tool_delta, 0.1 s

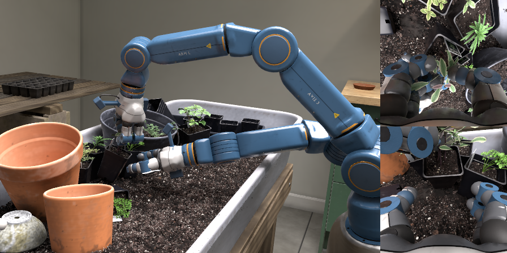R -102 386 1089, -95 29 11, 16 17 97, 79, tips 0 -52 116, 15 50 118, -15 50 117. L -147 310 1092, -16 96 22, -47 -27 84, 12, tips 0 17 107, 17 -18 109, -15 -16 107. Camera 455, 1 25 97, 100 -6 0

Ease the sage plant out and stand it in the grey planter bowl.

R500500500500500500501t500500500i500500500m500501500 L498499496500500500499t500499499i499503499m500498502
